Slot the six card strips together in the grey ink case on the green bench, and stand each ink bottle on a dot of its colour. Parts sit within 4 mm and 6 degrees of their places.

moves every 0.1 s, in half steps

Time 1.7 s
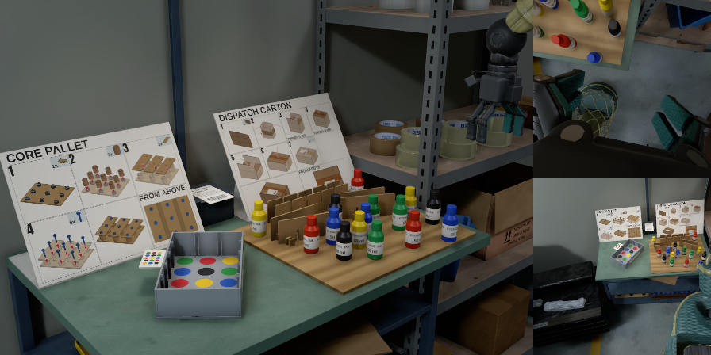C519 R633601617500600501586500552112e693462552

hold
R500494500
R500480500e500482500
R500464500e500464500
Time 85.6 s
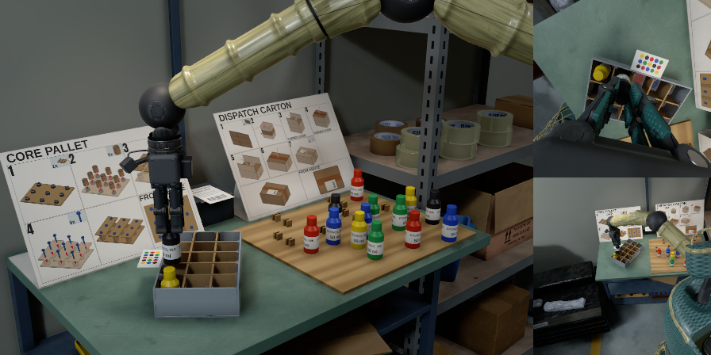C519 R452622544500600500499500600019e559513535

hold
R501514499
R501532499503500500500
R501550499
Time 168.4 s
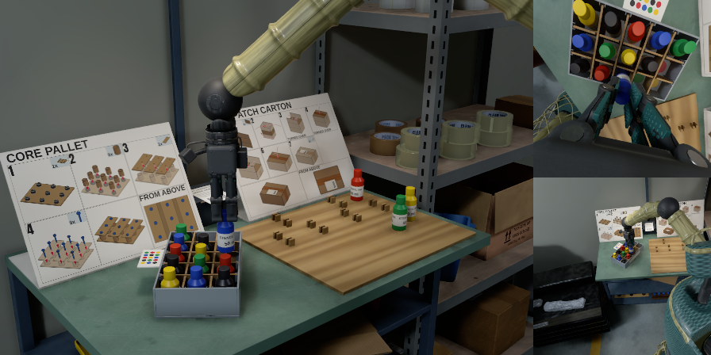C519 R478622557501600500499500600019e572492543

hold
hold
R501516499
R503534500
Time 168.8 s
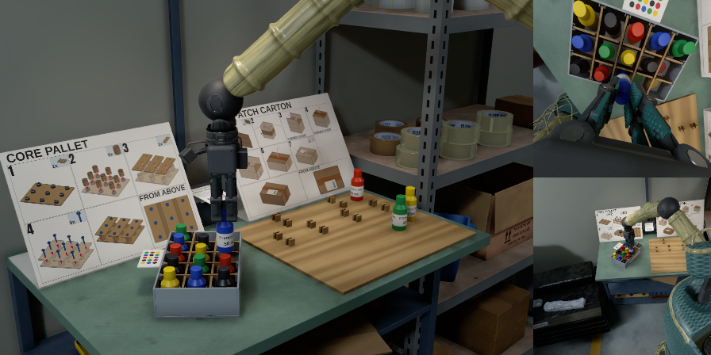C519 R478623557500600500499500600019e571492544

R503550500
R501560499501500501500
R501560499
R501552499
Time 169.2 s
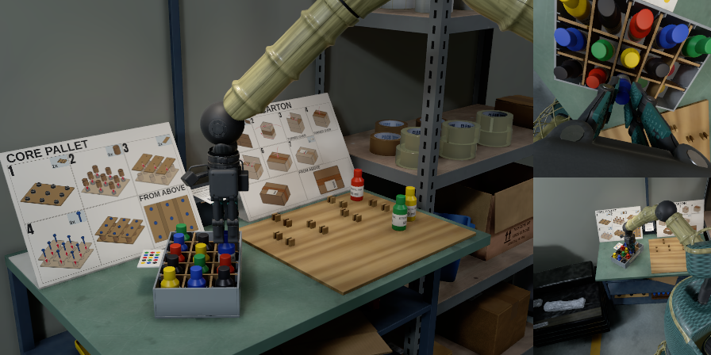C519 R478635557500600500499500600019e567499544

R500536500
R501524499500500500516
R501510499
hold
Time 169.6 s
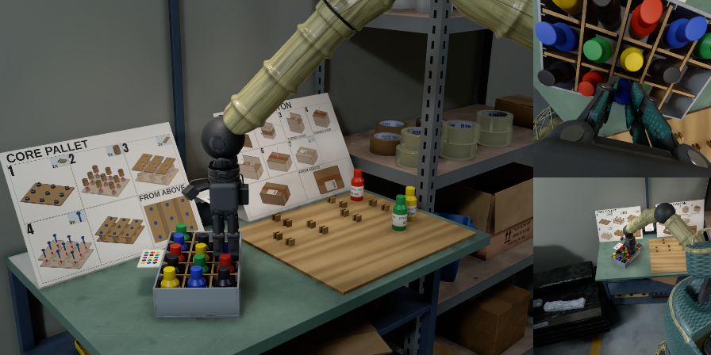C519 R478641557500600500499500600031e565503544

R500500500
hold
hold
hold
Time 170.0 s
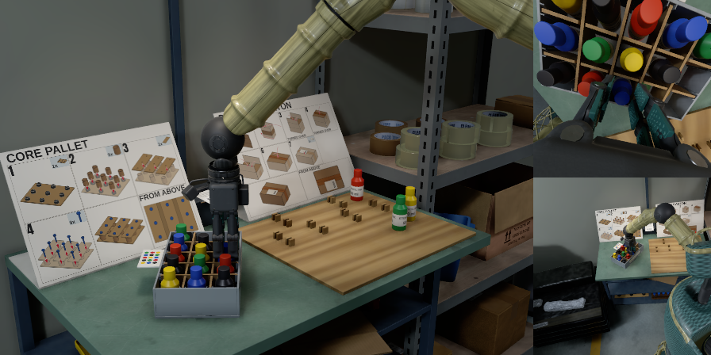C519 R478641557500600500499500600036e565503544

R501476499
R503456503
R514446521
R530452541
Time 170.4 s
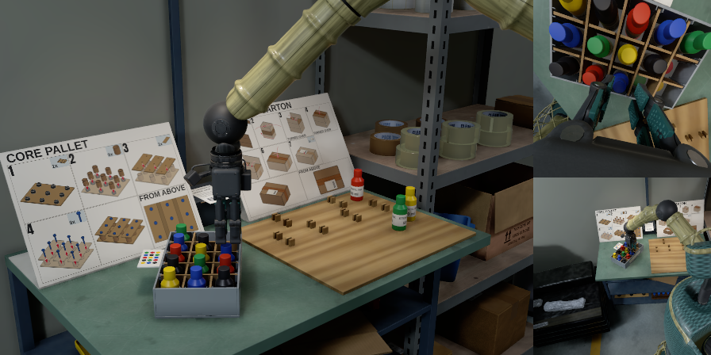C519 R480632560500600501499499600036e568498545

R546464568
R558478584500502500500
R564488590500504500500
R564492590499506499500
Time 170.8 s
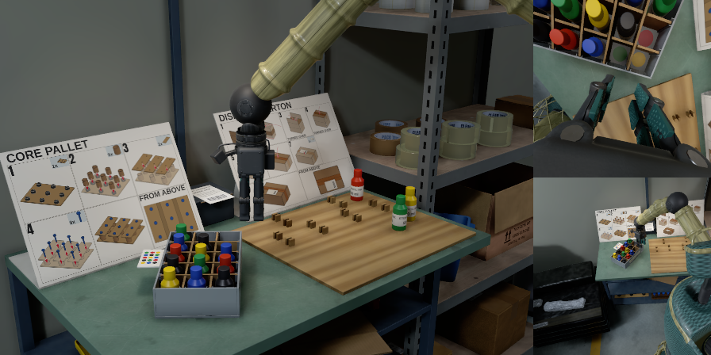C519 R493628578499600500501500600036e577489555

R564494590499508499500
R563498588501508499500
R564500590501508499500e530484541
R564500590501508499500e531488546
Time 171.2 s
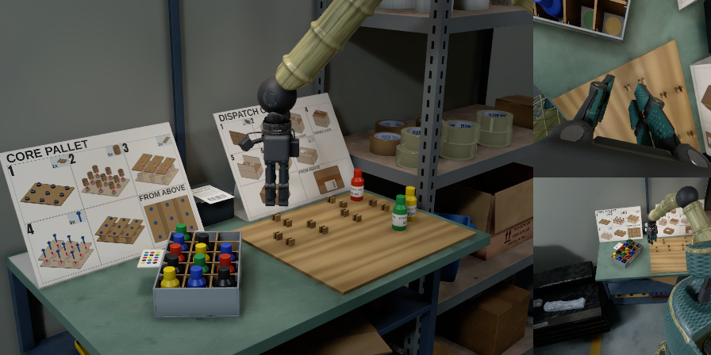C519 R507628598500600500507500600036e584485567

R564500590500510500500e534490551
R564500590500510500500e537492551
R561498590501510499500e537494551
R564500590501510499500e537496551
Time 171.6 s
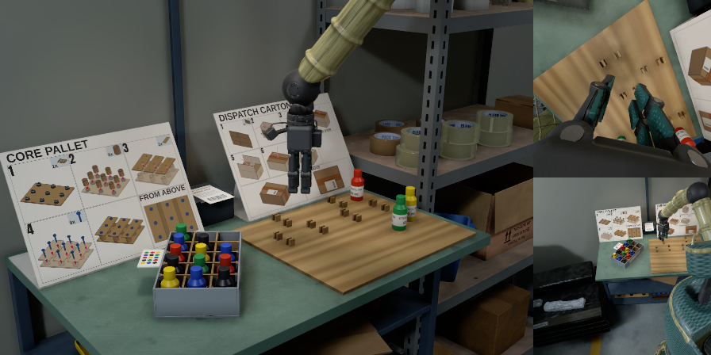C519 R521628618500600500514500599036e593483579

R564500590500510500500
R566500591500512500500
R566500591501510499500
R563500588501508499500
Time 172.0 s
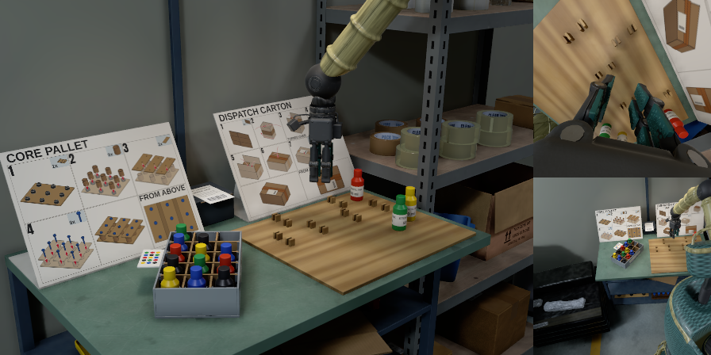C519 R535628637500600499522500598036e602483591

R563500588501508499500
R564500590501508499500
R564502590501506501500
R564502590501504501500
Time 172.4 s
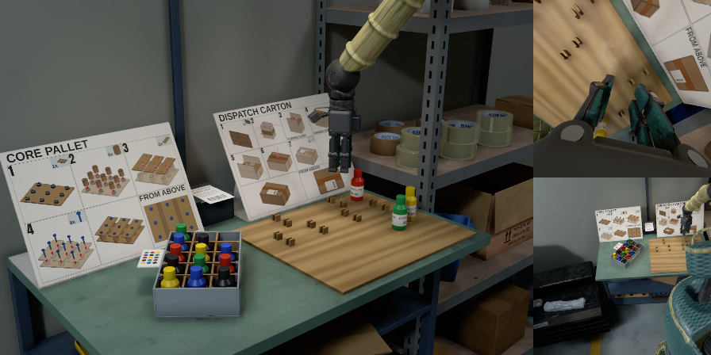C519 R549629657500600500527501596036e611485602

R563504588
R560506586501502499500
R549508568
R534510545
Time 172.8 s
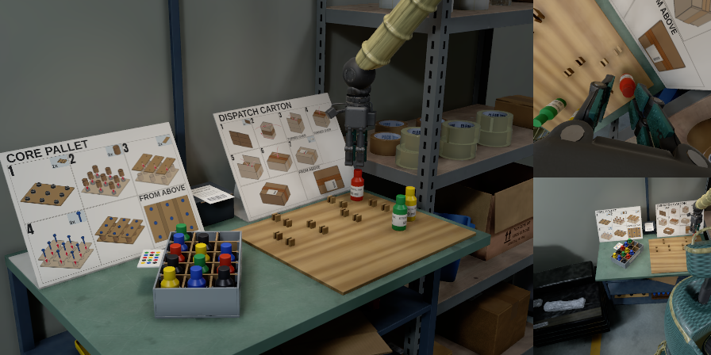C519 R561631674500600500528500596036e620489612

R515506522
R506502505
R500498497
hold
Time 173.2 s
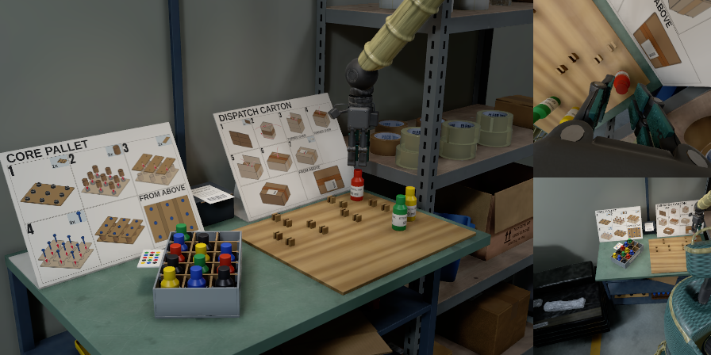C519 R562631676500600500528500596036e621490613

hold
hold
R501518499
R501536499
R501542499
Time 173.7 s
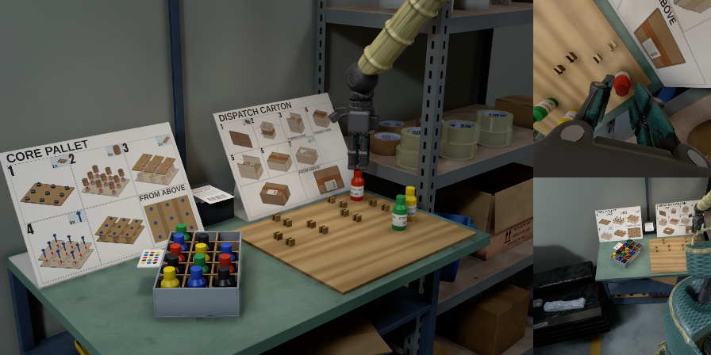C519 R562635676500600500528500596036e620493614

R499534499
R500520497
hold
hold
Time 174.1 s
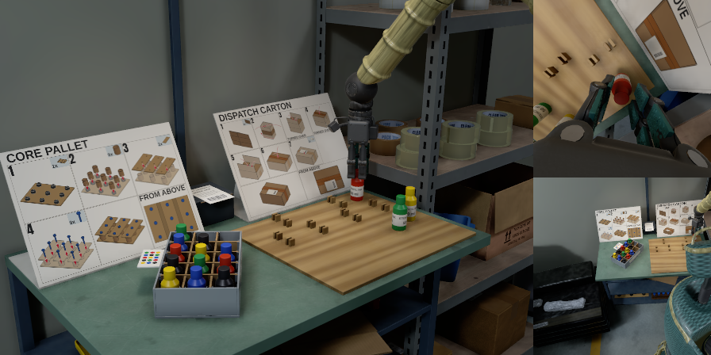C519 R562640676500600500528500596036e619496616

R500498500500500500479
R500498500
hold
hold
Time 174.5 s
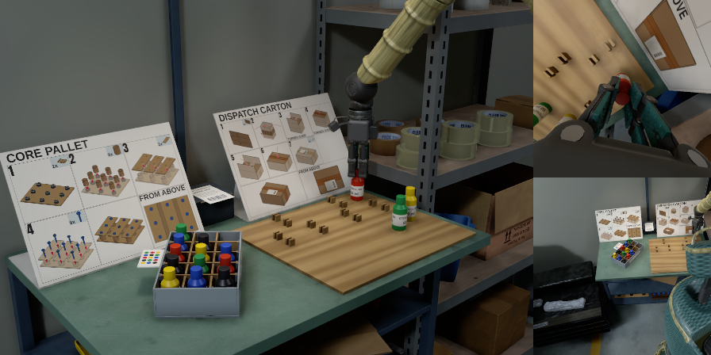C519 R562640676500600500528500596019e619496616

R500494497
R499476499
R496454496
R482444481
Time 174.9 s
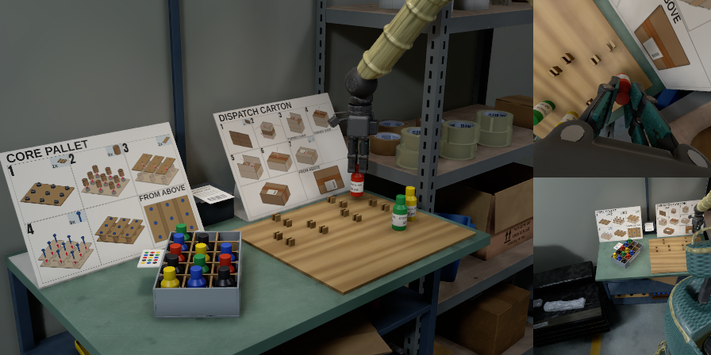C519 R562636676500600500528500596019e620493614

R465446462
R441458443500498500500
R425472428
R419482422500496500500
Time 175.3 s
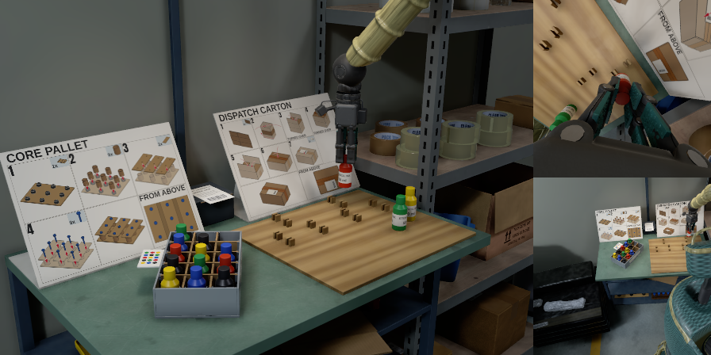C519 R550626664500600500527500596019e615487606

R419486422500494500500
R419488422500492500500
R419490422499490501500
R418492421499490501500
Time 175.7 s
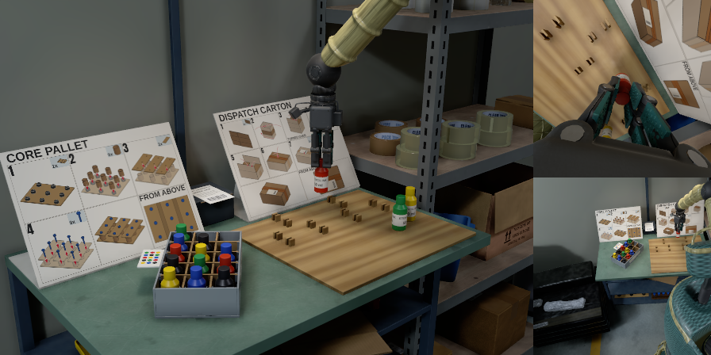C519 R533624648500600500521500598019e604486596

R418494421500490500500
R418494421500490500500
R419492422499488501500
R421492421499488501500
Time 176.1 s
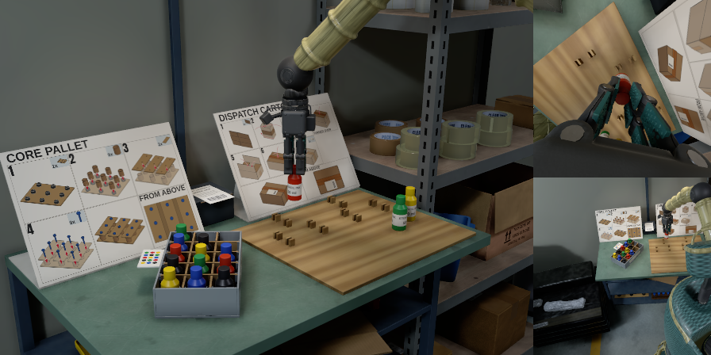C519 R515623631500600500513500599019e594488586

R419494422499488501500
R419494422500490500500
R418494421500490500500
R418494421500490500500
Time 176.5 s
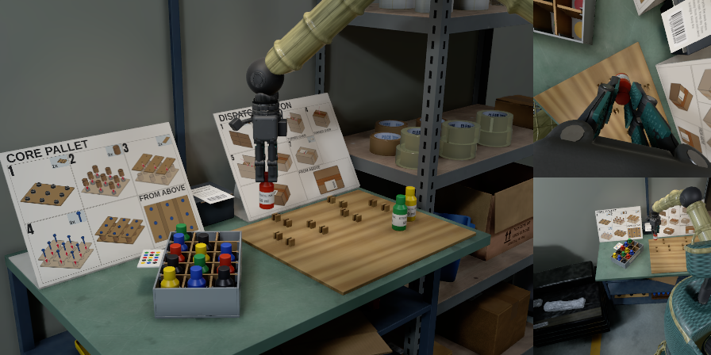C519 R497621614501600500505500600019e584492576

R419494422499492501500
R419496422499494501500
R418496424500494503500
R419498422
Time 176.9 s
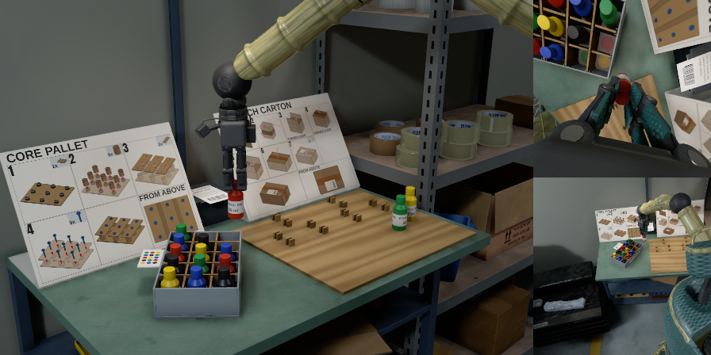C519 R479621597500600500500500600019e575498566

R422498422500498500500
R438504437500498500500
R457508458
R479506481
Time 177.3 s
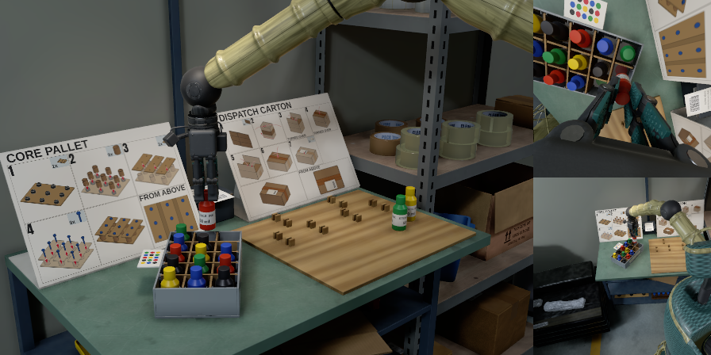C519 R465621584501600500499500600019e567507557

hold
R500498500
hold
hold
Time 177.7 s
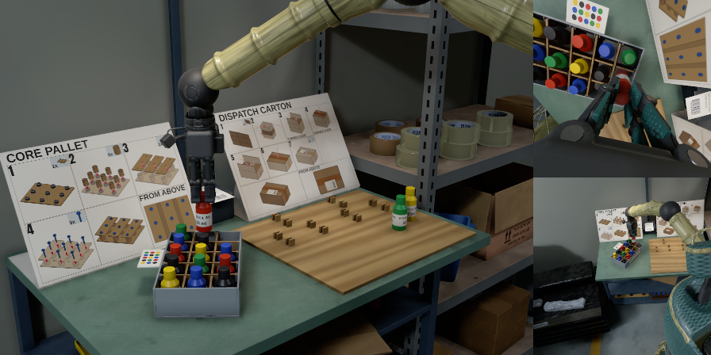C519 R464622583500600500499500600019e566507557

hold
R503514500503500500500
R504530498506500503500
R503550497
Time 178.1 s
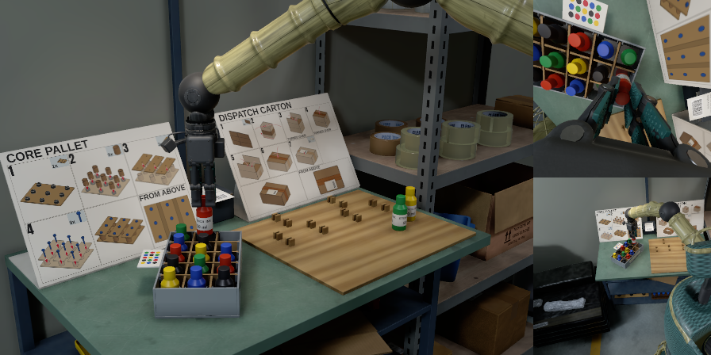C519 R465625583500600502499498600019e566508556

R501560499
R501562499
R500552500
R500536500
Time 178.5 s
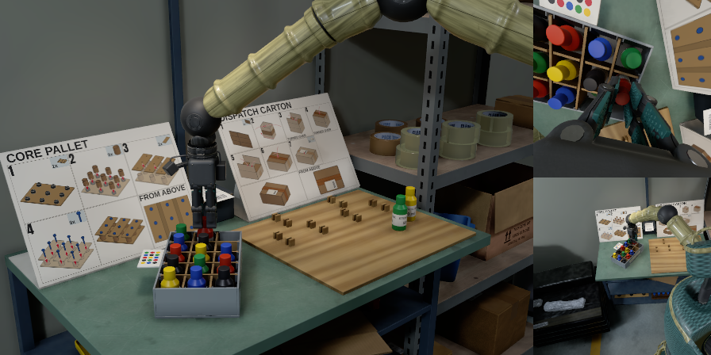C519 R465638583499600502499498600019e563515556

R501524499500500500516
hold
hold
hold
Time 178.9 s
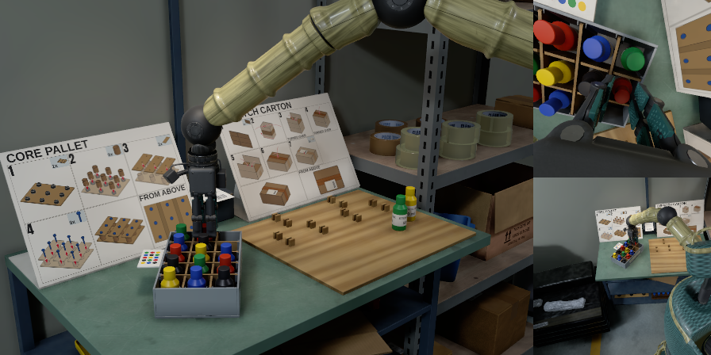C519 R465641583499600502499498600036e562518557

R501500499
hold
hold
hold
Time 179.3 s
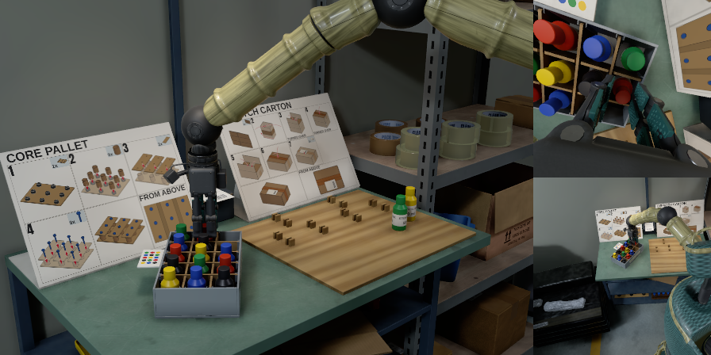C519 R465641583499600502499498600036e562518557

R500476500
R504454501
R527446509
R553452519
